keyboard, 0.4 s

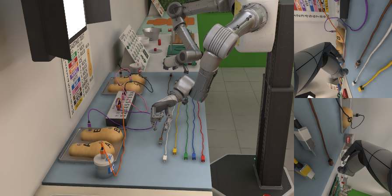R 116 745 2105, 9 58 81, -99 0 12, 12, tips 15 31 134, 17 71 136, 7 47 80, -11 43 71. L 23 732 1316, -10 61 -78, 99 0 -13, 12, tips 15 -30 134, 16 -71 135, 7 -47 80, -11 -44 71. Base. Camera 801, -2 41 91, 100 5 0

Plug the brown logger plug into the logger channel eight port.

R> f1 w1 L> f10 s9 k1 x1
